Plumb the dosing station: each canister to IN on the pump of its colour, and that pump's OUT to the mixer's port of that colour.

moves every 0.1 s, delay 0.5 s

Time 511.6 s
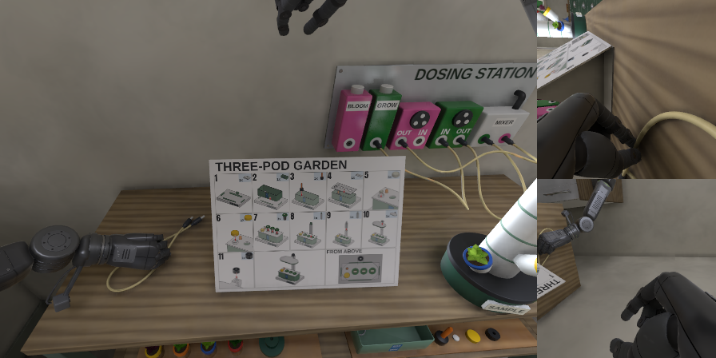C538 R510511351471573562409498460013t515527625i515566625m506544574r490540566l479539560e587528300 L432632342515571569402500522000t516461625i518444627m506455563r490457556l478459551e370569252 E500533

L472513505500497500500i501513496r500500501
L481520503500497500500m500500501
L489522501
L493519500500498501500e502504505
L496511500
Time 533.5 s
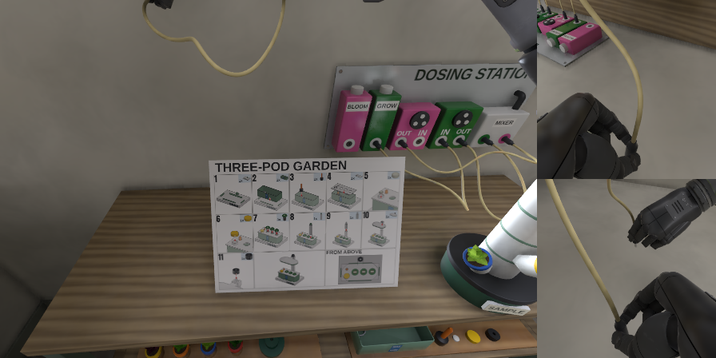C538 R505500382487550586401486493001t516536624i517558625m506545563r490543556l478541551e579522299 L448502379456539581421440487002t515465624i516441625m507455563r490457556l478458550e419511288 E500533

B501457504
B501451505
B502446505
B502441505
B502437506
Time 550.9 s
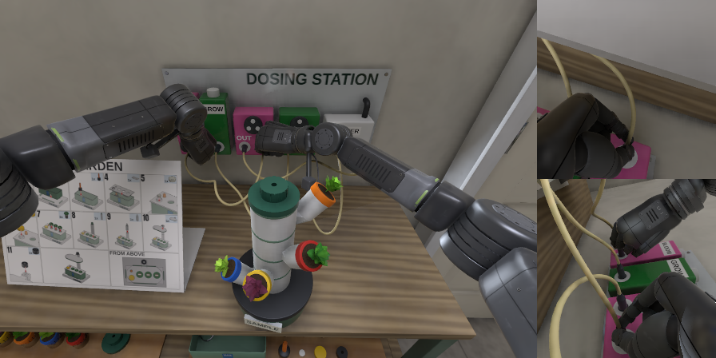C537 R495589396474567570406466498000t517538624i517554626m506545563r490542556l478542551e580572307 L441588394441540570444417499000t512453622i516437627m506455563r490457556l478459551e414547301 E500533

Rt505539478i509458473r500501499 L510491487t502516501i498491500r500500504
R500498497t504533484i507464480m500500499l500500499 L512487484t500506501i499495500m500500502l500500502
Rt503529487i506467483 L512485483i500499500m500500501l500500502
Rt504533483i508463479 L511486485t499498500m500500501
Rt505538479i509459475 L509488487
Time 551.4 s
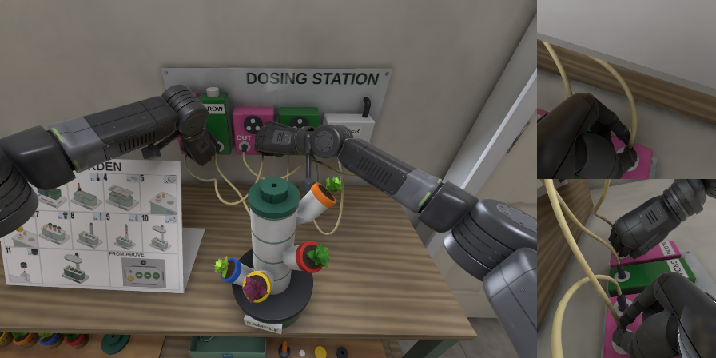C538 R495589394475566571406466499000t516538624i516554626m506545563r490542556l478542551e582571305 L442589393441540570444417500001t515464623i516440625m506457570r490459563l479460556e414546299 E500533

Rt506542476i510456471l500500501 L506493492
Rt506543474i510455469 Lt500499500
hold
Ri511454469l501500500
hold
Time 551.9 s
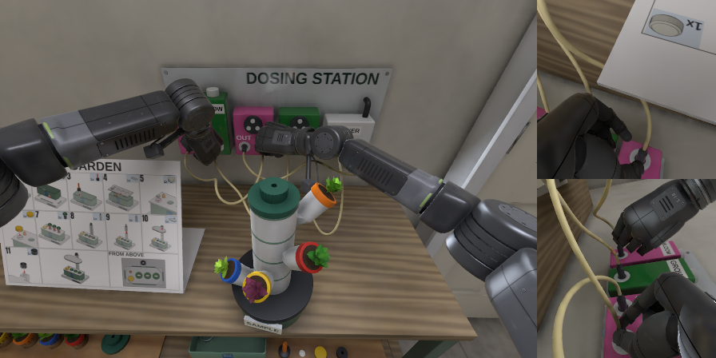C538 R495589394475566571406465499000t516537624i516554626m506545562r490543555l478542550e582571305 L448583386441540570444417500014t515474624i515433625m506457574r490459566l479461560e413543298 E500533

hold
hold
L499499499
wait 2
Rt506538478i510458473m500500501r500500501l500500501
Rt503520491i505477488m500498504r500499502l501499504 L500500498
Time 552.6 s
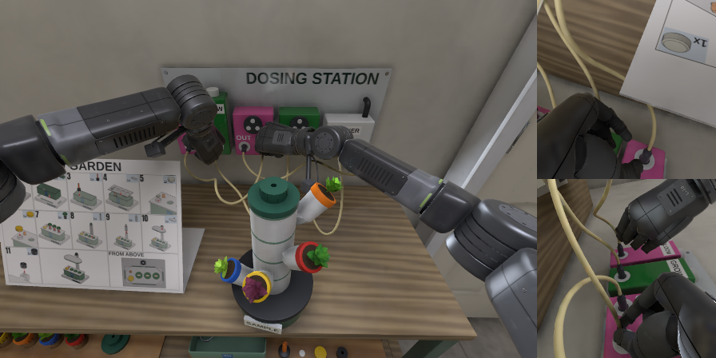C538 R495589394475566571406465499000t515539624i516555626m506545562r490543555l478542551e582571305 L449582385441540570444417500013t515473624i516433625m506457574r490459566l479461560e413543298 E500533

Rt500497499i500502498m500497507r500498506l501498506
Rt500489500i499512499m500499510r500497509l501498507
R499498497t500488500i499513499 L501498499
Rt500490501i499512500l500499503
Rt500496500i500504500m500500502r500500502
Rt500500501i500500501m500500501
Rm500500501
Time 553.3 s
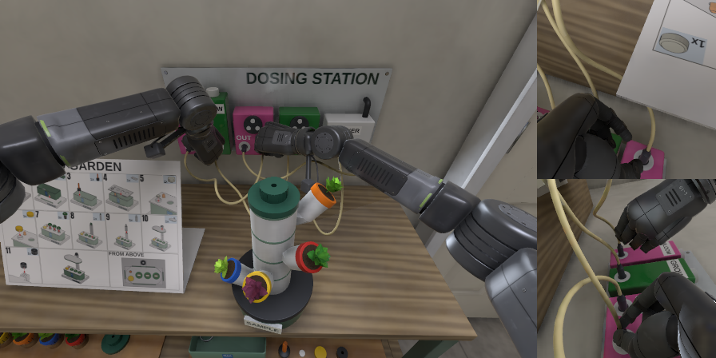C538 R495589394475566571406466499000t515536624i516556625m506543567r490541559l479540555e582571305 L449583385441540570444417500013t515473624i516433625m506457574r490459566l479461560e413543298 E500533

Rt500501500
R501496497 L501496496500501499500
R503492493e506493500 L503492493499502498500
R505486489 L505486488498504497500
R506481484 L508481483497506497500
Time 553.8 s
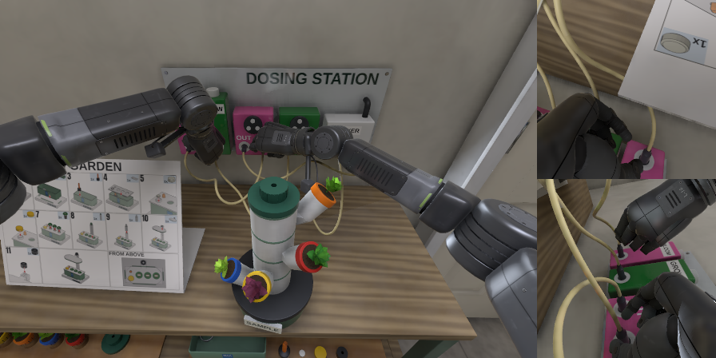C538 R495589394475566571406465499014t515526624i515568625m506543574r490540566l479539559e582571305 L449583385441540570444417500013t515473624i516433625m506457574r490459566l479461560e413543299 E500533

R511474481500500499500 L512473476495508495500
R520467478500499498500 L515466469493510493500e489484491
R530462478500498497500 L519461464492513491500
R537461479500497495500 L520460461492515490500
R541464481500497494500 L521464459490516489500
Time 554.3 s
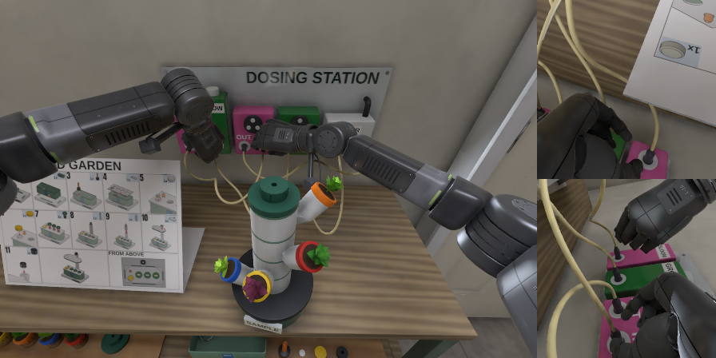C538 R496585391475566571406465499013t515527624i515567626m506543574r490540566l479539559e587567304 L451578382446543572441419505013t515473624i516433625m506457574r490459566l479461560e410541297 E500533

R544467481500497494500 L520468458489518487500
R546472479500497493500e529485480 L519475457488519487500
R547477476500496493500e530487476 L518481459488519487500e491503493
R548479474500496492500 L518487460488520486500e492504496
R550482473500496492500 L517490462488520486500e494509499
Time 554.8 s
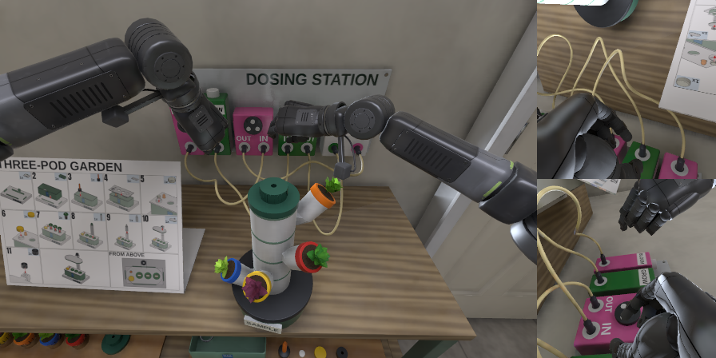C537 R511568382477567571404471496013t515527624i515567626m506543574r490540566l479539559e600559299 L461562365471559575433431528013t515472624i516433625m506457574r490459566l479461560e404535292 E500533

R549486473500496492500 L517495463487520486500e494515501
R549487473500496492500 L516498464487520486500
R548488473500496492500 L516499465488520486500
R547489473500496492500 L515499465488519487500
R542490476500497493500 L515499466488519487500
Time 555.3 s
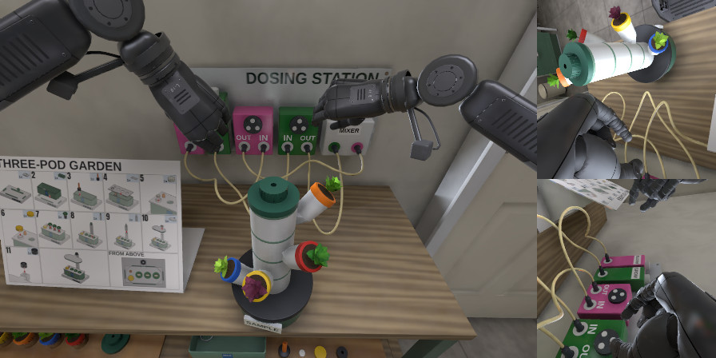C538 R533557372481569570402482491013t515527624i515567626m506543574r490540566l479539559e612553290 L472554347506574567434452559013t515472624i516433625m506457574r490459566l479461560e400535289 E500533

R534491480500498494500 L516499466488519487500e503517505
R522494486500498496500 L514500470490517488500
R510496493 L511500475492514490500
L507500484494510493500
L503499491
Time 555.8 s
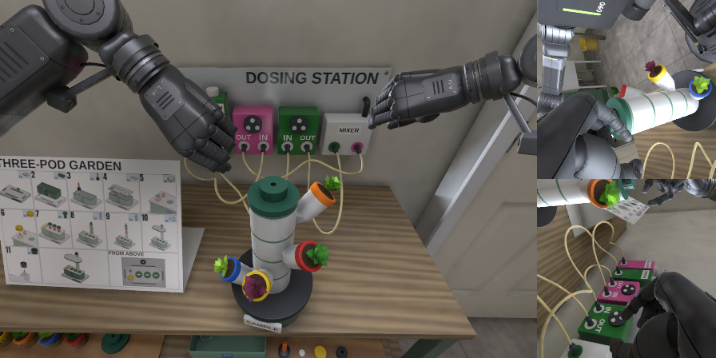C538 R557552359485570570401495484013t515527624i515567626m506543574r490540566l479539559e624552277 L481553329543579543451480585013t515472624i516433625m506457574r490459566l479461560e398543290 E500533

L500499497
R499499499
hold
hold
hold
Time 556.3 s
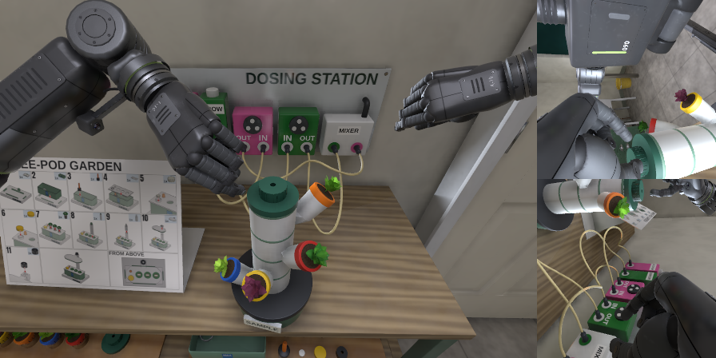C538 R565550355487571569402500482013t515527624i515567626m506543574r490540566l479539559e628552271 L489553316564574519472500596013t515472624i516433625m506457574r490459566l479461560e399551293 E500533

R498499499
R497499499 L498500499
hold
hold
R499499499
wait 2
Lt500504501i500494501m500500504r500501501
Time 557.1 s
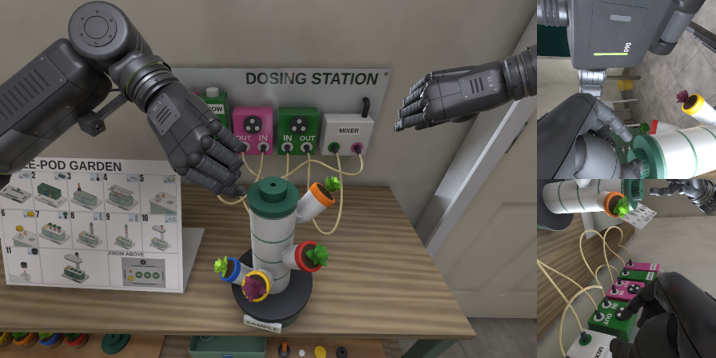C538 R565550355487571569402500482013t515527624i515567626m506543574r490540566l479539559e628552272 L488553316564574519471500596013t515472624i516433625m506457574r490459566l479461560e399551293 E500533

Lt500516502i500481502m499495522r500504511l501501504
Lt500530501i502470501m497473543r498489540l501500525
Lt500534498i503469498m497448545r495454554l497477546
Lt500525497i505479497m499448529r497435542l492442540
Lt500513497m501466509r499444516l492437518
Lm501481500r502474500l496460498
Lr501489498l500484493
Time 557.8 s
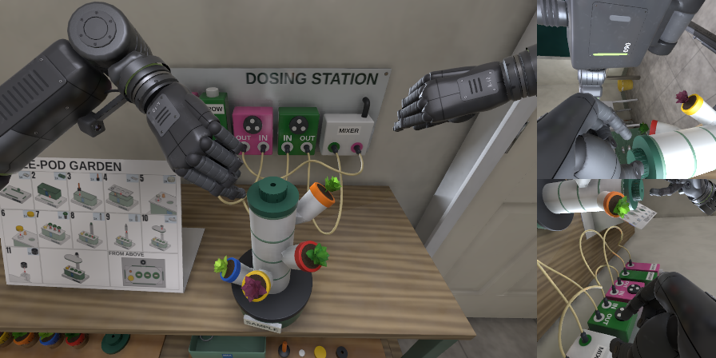C537 R565550355487571569402500482013t515527624i515567626m506543574r490540566l479539559e628552272 L488553316564574519471500596028t515481626i515421627m506456588r490463573l479462562e399551293 E500533

Ll500493497
L501501500l500497499
L505505501
L511511502l500499500
L516517503
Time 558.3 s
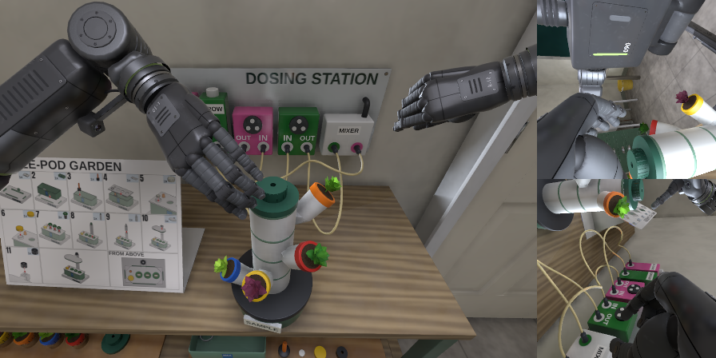C537 R565550355487571569402500482013t515527624i515567626m506543574r490540566l479539559e628552272 L488553316564574519471500596096t515512623i521395624m504397626r488397622l472401605e399551293 E500533

L519521504e512507508
L519522504e511507507
L517519504e510506506
L513515503
L509510501
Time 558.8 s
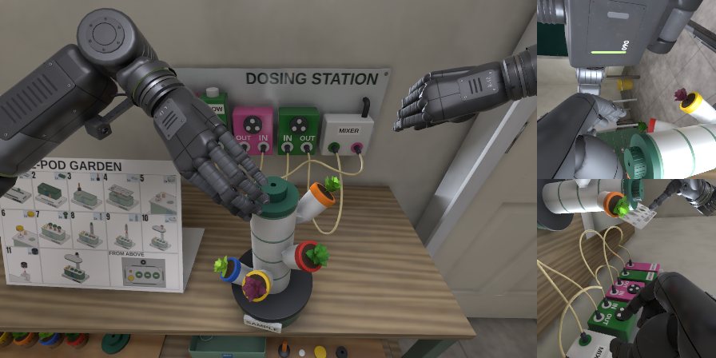C537 R565550355487571569402500482013t515527624i515567626m506543574r490540566l479539559e628552272 L490555317564574519471500596096t515512623i521395624m504394625r487393621l472397603e401553294 E500533

L504505500
hold
hold
hold
hold
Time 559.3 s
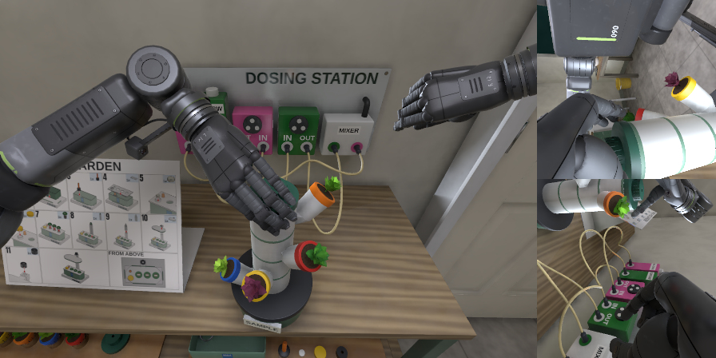C538 R565550355487571569402500482013t515527624i515567626m506543574r490540566l479539559e628552272 L500566320564574519472500596096t515512623i521395624m504394625r487393621l472396603e406557297 E500533

hold
hold
L498498499
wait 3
Lt500497501i500504501m500504500r500504500l500503502
Lt500496501i500505501m500505500r500505500l500504502
Lt500496501i500505501m500505500r500505500l500504502
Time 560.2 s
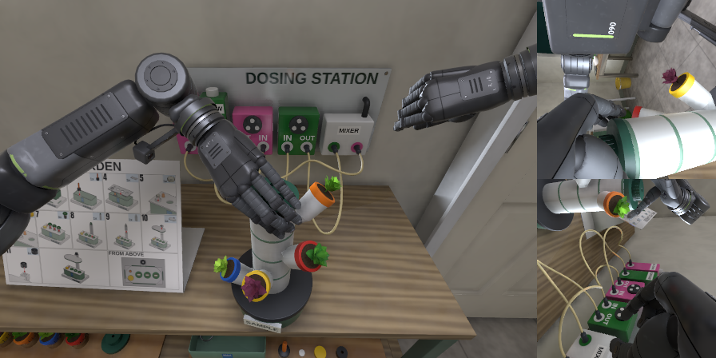C538 R565550355487571569402500482013t515527624i515567626m506543574r490540566l479539559e628552272 L500566320564574519471500596096t515512623i521395624m504394625r487393621l472396603e406557297 E500533

Lt500495501i501505500m500505500r500505500l500504502
Lt500494500i501505500m500505500r500505500l500505502
Li500504500m500505500r500505500l500505502
Lt500496500i500504500m500505500r500505500l500505502
Lt500495500i500504500m500505500r500505500l500506501
Lt500494500i500504500m500505500r500505500
Li500501500m500505500r500505500l500504500
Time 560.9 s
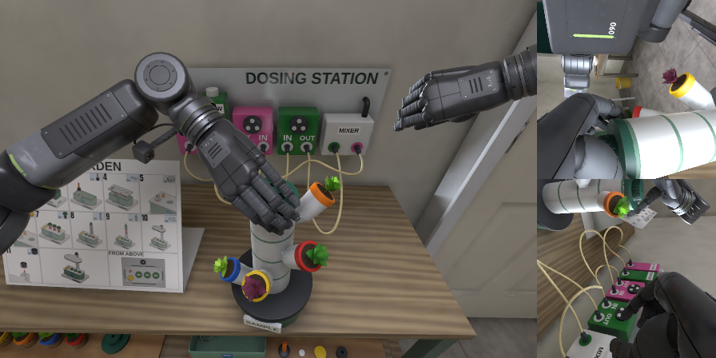C538 R565550355487571569402500482013t515527624i515567626m506543574r490540566l479539559e628552272 L500566320564574519471500596090t515506624i521402626m504400625r488400621l472404607e406557297 E500533

Lt500495500i500499500m500505500r500505500l500504500
L499499499t500495500m500499500r500505500l500504500
Lt500498500i500501500m500501500r500501500l500502500
Lt501483500i500509501m500505500r500502500l500494500
Lt502468496i499518500m500511499r500504500
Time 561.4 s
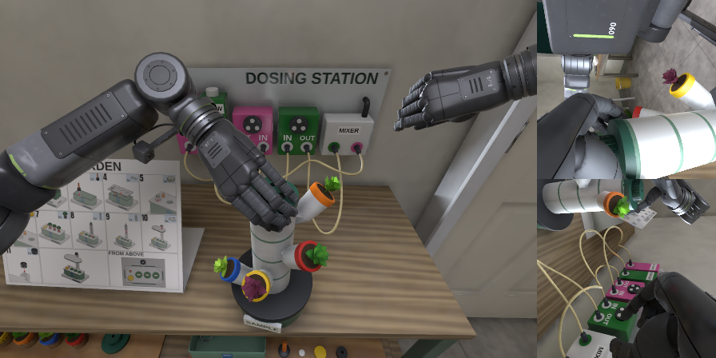C538 R565550355487571569402500482013t515527624i515567626m506543574r490540566l479539559e628552272 L500566320564574519471500596075t515498624i521408625m504407625r488408621l473414609e406557297 E500533

Lt503459492i499522499m500513498r500506500
Lm500512499r500507500
Lt503459491i499523498m500514498l500502500
Lr501507500
hold
Lt502459491i499523499
hold
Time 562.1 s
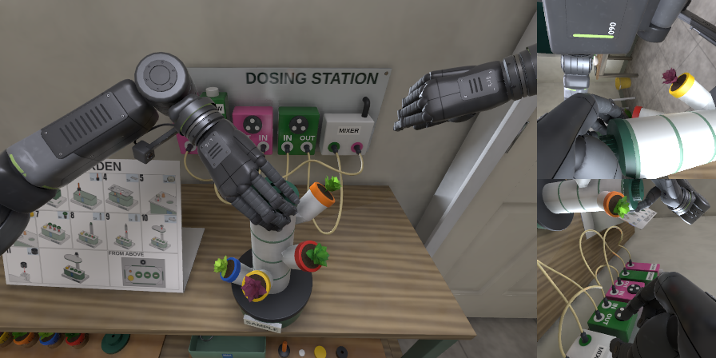C538 R565550355487571569402500482013t515527624i515567626m506543574r490540566l479539559e628552271 L500567320564574519471500596069t515493625i521409626m504409625r487410621l473411609e406557297 E500533

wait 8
L499498499
L499493499
L499489499499498500500
L500487499499493499500
L500487499500486499500
L500487498500482498500
L500489498500479498500e484490490
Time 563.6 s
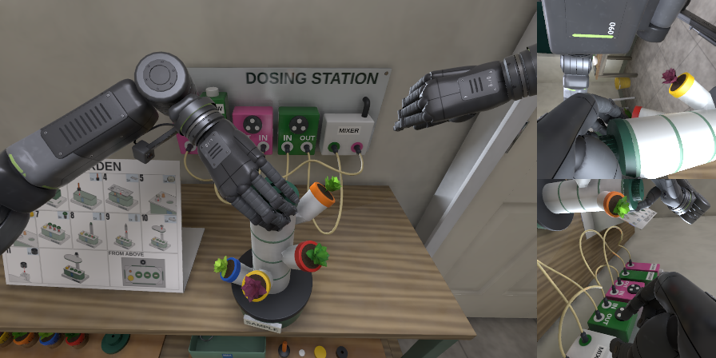C538 R565550355487571569402500482013t515527624i515567626m506543574r490540566l479539559e628552271 L500566320564574519471499596069t515493625i521409625m504409625r487411621l473413609e406557297 E500533

L500485498499479499500t498459491m499512499e485488490
L500486500500479499500e487488491
L501488501500479498500e488488491
L501494500500479499500e489487491
L502493500500479499500e492484492
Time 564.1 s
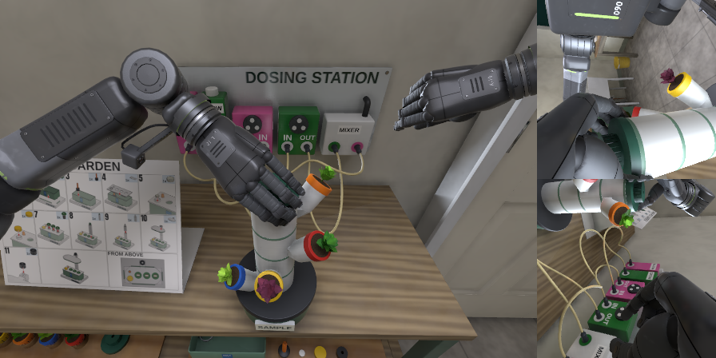C538 R565550355487571569402500482013t515527624i515567626m506543574r490540566l479539559e628551271 L501564321557575533451499587068t521493625i522409626m505410625r488412622l473413609e401554294 E500533

L502492500500480498500e494484493
L502492499500484498500e496487495
L501492499500488498500e497489496
Le499494498
L499493498
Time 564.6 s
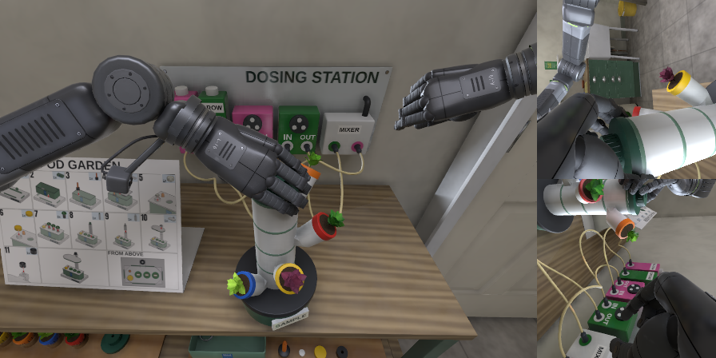C538 R565550355487571569402500482013t515527624i515567626m506543574r490540566l479539559e628552271 L502563322543575550426498567068t523492625i522409626m506410626r488412622l473413609e397549290 E500533

hold
L499492497500500498500
hold
hold
L499493497500497498500
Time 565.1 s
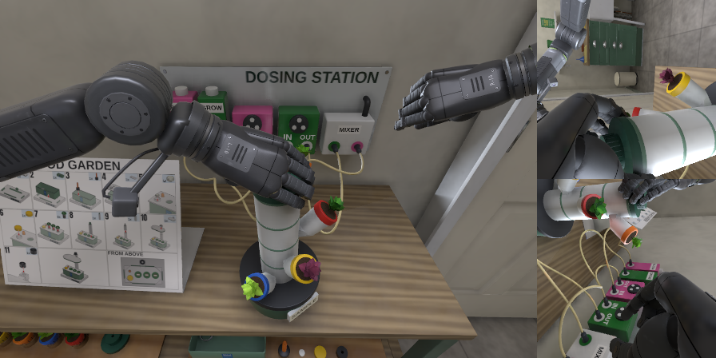C538 R565550355487571569402500482013t515527624i515567626m506543574r490540566l479539559e628551271 L503563323532575558413499549068t523492625i522409626m505410626r488413622l473413609e396543288 E500533

L501492497500493499500
L503492497500489500500e504483499
L505491497500485501500e508476499
L505492498501482501500e510474499
L505491499501481500500e512476500
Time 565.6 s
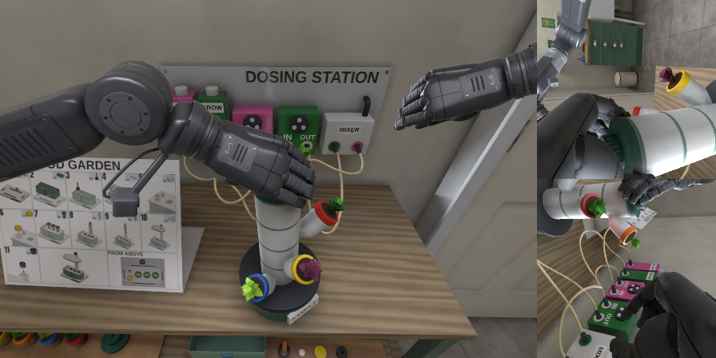C538 R565550355487571569402500482013t515527624i515567626m506543574r490540566l479539559e628551271 L503563323532575558413499549068t523492625i522409626m506410626r488413622l473413609e396543288 E500533

L503491500501480500500
L501492501500480499500
L501492504501480499500
L501492506501480499500
L502491509501480499500
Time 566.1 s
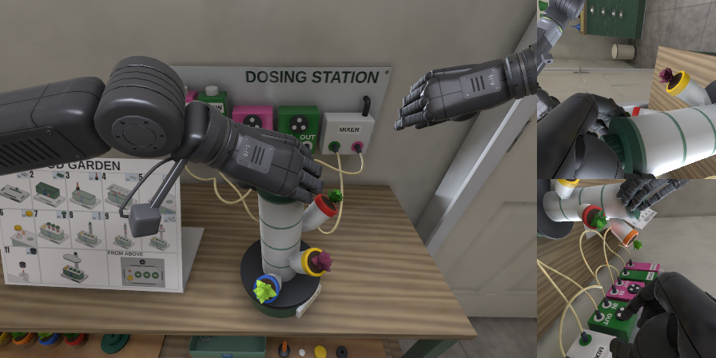C538 R565550355487571569402500482013t515527624i515567626m506543574r490540566l479539559e628552271 L505563324515575564404496527068t523492625i522409626m505410626r488413622l473413609e398535288 E500533

L502492513501480499500
L503492516501480499500
L503493517501481499500
L502492520501481499500
L501493525501482499500e523494506
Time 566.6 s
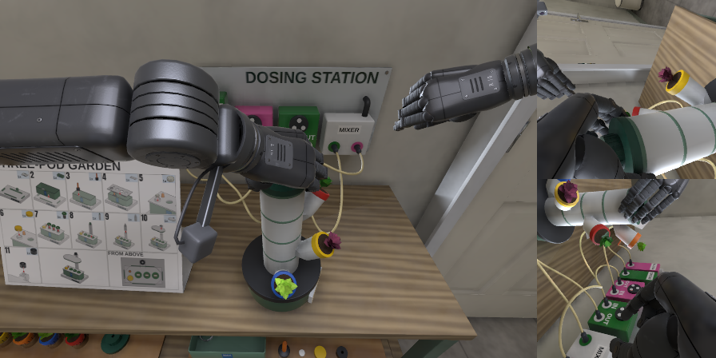C538 R565550355487571569402500482013t515527624i515567626m506543574r490540566l479539559e628551271 L505562328490575566401495490068t524492625i522408626m505410626r488413622l473413609e408525290 E500533

L500493529501485499500e522495505
L499494530501488499500e518499505
L498494527501492499500e514502505
L496495521501495499500e507504504
L496496514e504504503
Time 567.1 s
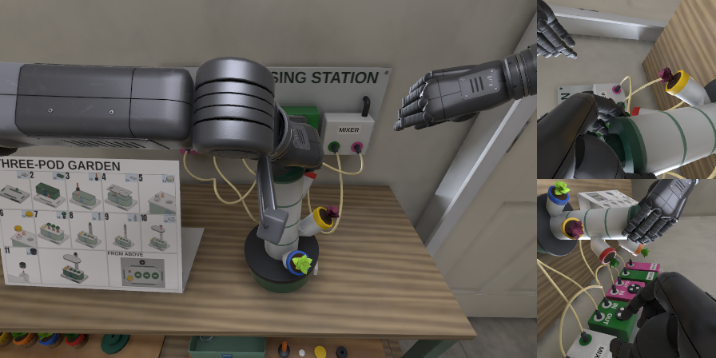C538 R565550355487571569402500482013t515527624i515567626m506543574r490540566l479539559e627551271 L505562339469575559409495458068t524492625i522408626m505410626r488413622l473413609e419522294 E500533

L497497508e502501501
L499497503
L500497500501500499500
hold
L500496497
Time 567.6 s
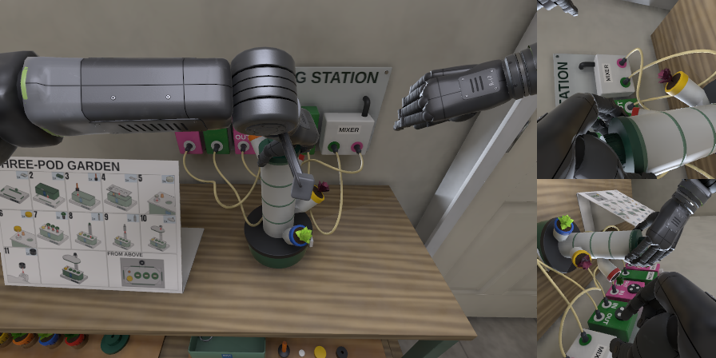C538 R564550355487571569402500482013t515527624i515567626m506543574r490540566l479539559e627551270 L504563351462575554416495447068t524492625i522408626m505410626r488413622l473413609e424522296 E500533

hold
hold
L500494497t496464492i499521499m499512498
L500498499500500500500t498483499i500510501m500505500r500502500
Lt500501500i500499500m500499500r500499500
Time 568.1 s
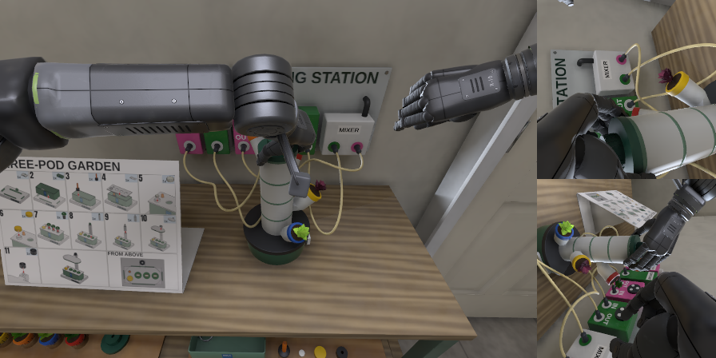C538 R565550355487571569402500482013t515527624i515567626m506543574r490540566l479539559e628551271 L503565354462575554416496447068t524492625i522408626m505410626r488413622l473413609e425524297 E500533

Lt500501500r500499500l500499500
Lt500502500i500499500m500499500r500499500
Lt500502500i500499500m500500499r500498500l500497500
Lt500504500i500498501m500501500r500496500l500496499
Lt496512499i499493500m500495499r500491500l500491497
L500498493t494515499i499492499m499490499r500487500l500488495
L502492489t494515498i499491497m499490499r500490500l500490495
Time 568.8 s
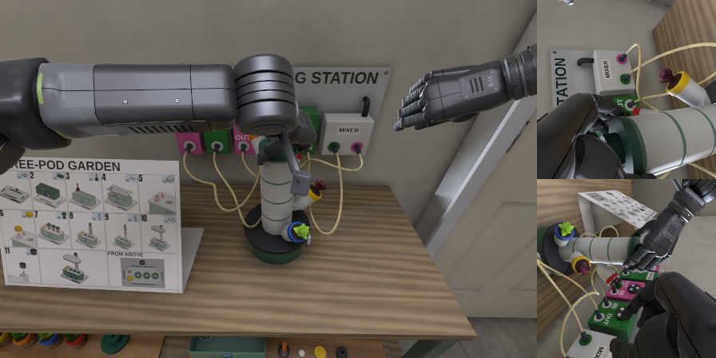C538 R564550355487571569402500482013t515527624i515567626m506543574r490540566l479539559e627551271 L504564355462575554416496446073t524493625i522405625m505405626r487411622l472413609e425524297 E500533

L507484485t495509499m499494500r500492500l500492496
L510478482i500498499m500499500r500495500
L513470478i500499500m500502500
L511465476500501500500
L496467473501507500500e488483487
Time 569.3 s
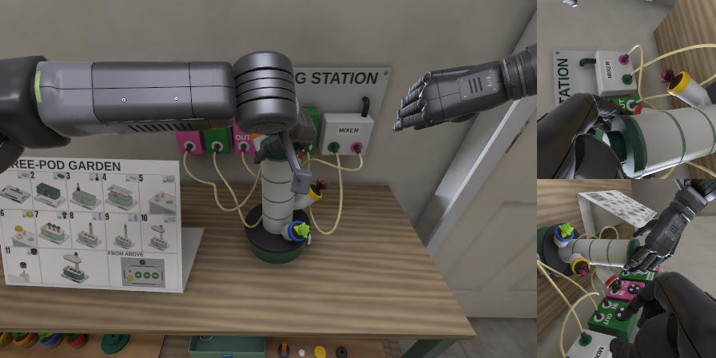C538 R564550355487571569402500482013t515527624i515567626m506543574r490540566l479539559e627552271 L504564354462575554416496446092t521504624i521397625m505398625r487402622l472404606e425523297 E500533

L479473472502513499500
L463480473502517499500
L459485475502518499500
L464489480502517499500
L473492484501513499500
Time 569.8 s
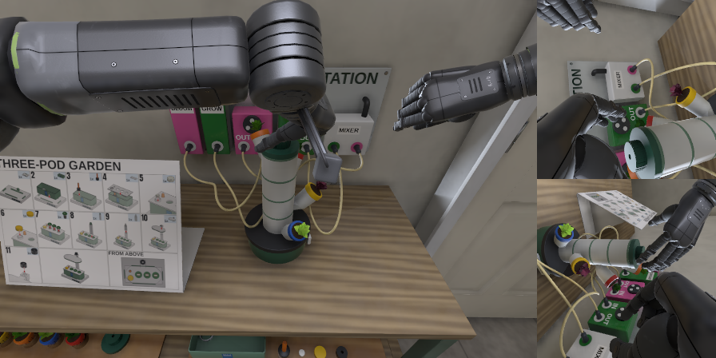C538 R564550355487571569402499482013t515527624i515567626m506543574r490540566l479539559e627552272 L510550345463575555415496448096t516513623i521395624m504393625r487393622l472396602e428515294 E500533

L485496491500507500500
hold
hold
L499499499500500500500
hold
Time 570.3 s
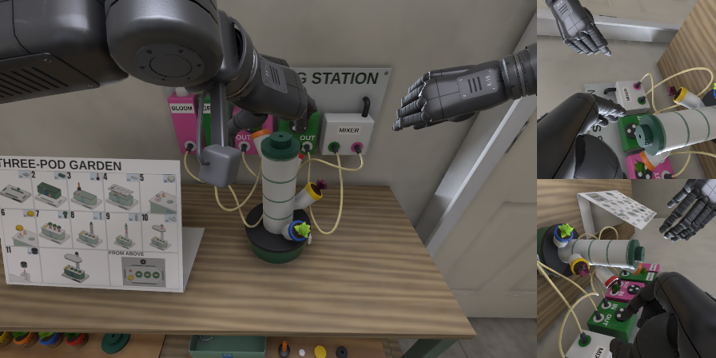C538 R565550355487571569402500482013t515527624i515567626m506543574r490540566l479539559e628552272 L496542333481573566404499473096t516513623i521394624m504393625r487393622l472396602e404520285 E500533

hold
hold
hold
hold
hold
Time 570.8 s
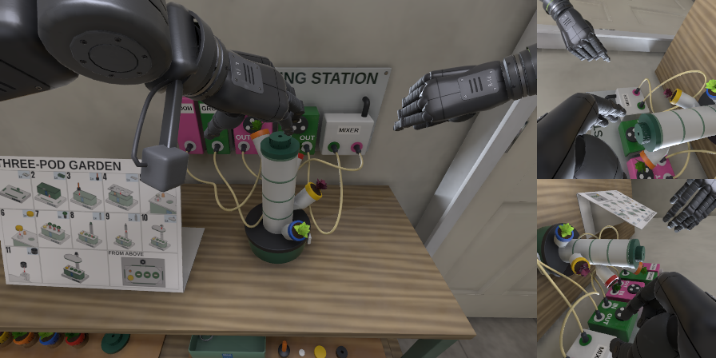C538 R565550355487571569402499482013t515527624i515567626m506543574r490540566l479539559e627552272 L493541332483573566403499477096t516513623i521394624m504393625r487393622l472396602e402520285 E500533

hold
hold
hold
hold
hold
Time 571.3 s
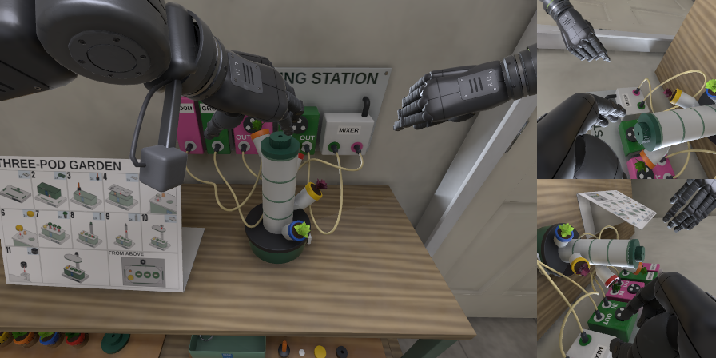C538 R565550355487571569402500482013t515527624i515567626m506543574r490540566l479539559e628552272 L493541332483573567403499477096t516513623i521394624m504393625r487393622l472396602e402520284 E500533

hold
hold
hold
hold
hold
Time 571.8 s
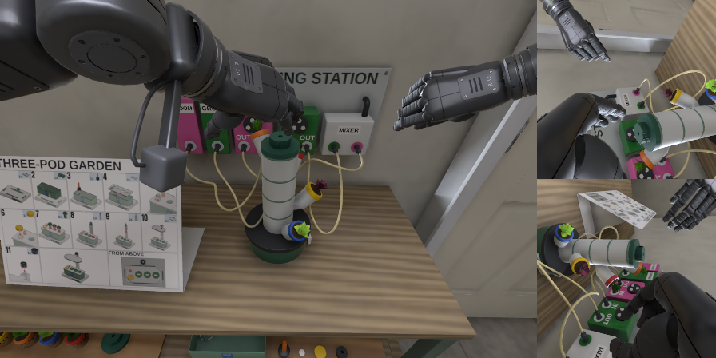C538 R565550355487571569402500482013t515527624i515567626m506543574r490540566l479539559e628552272 L493541332483573567403499477096t516513623i521394624m504393625r487393622l472396602e402520284 E500533

done
